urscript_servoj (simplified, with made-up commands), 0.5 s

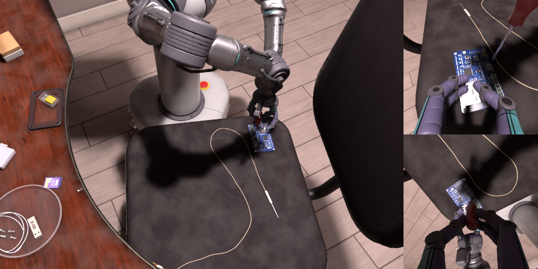R joints 134 42 25 111 -66 -52 -137, 320 -233 616, 0 0 -100, -100 1 0, 6, tips 0 -8 95, 8 10 96, -8 8 96. L joints 80 -15 51 59 -29 -6 36, 341 -193 514, 14 -76 -64, -98 -17 -1, 5, tips 0 8 96, 8 -8 96, -8 -7 97. Torso joints 21. Camera 337 -774 1344, -17 51 -85, 95 31 0
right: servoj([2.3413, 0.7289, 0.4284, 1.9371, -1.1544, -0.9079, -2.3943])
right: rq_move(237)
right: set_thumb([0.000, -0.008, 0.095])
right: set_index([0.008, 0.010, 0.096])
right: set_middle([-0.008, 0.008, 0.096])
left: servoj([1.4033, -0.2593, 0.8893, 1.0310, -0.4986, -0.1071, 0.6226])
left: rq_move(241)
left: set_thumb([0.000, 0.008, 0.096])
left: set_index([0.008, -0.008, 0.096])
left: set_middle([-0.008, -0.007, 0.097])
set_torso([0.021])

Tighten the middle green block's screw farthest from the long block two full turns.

right: servoj([2.3208, 0.7100, 0.3988, 1.9046, -1.0994, -0.8616, -2.1128])
right: rq_move(255)
right: set_thumb([0.000, 0.005, 0.089])
right: set_index([0.008, -0.006, 0.088])
right: set_middle([-0.008, 0.001, 0.093])
left: servoj([1.3997, -0.2586, 0.8896, 1.0286, -0.4985, -0.1106, 0.6217])
left: rq_move(240)
left: set_middle([-0.008, -0.008, 0.096])
set_torso([0.020])
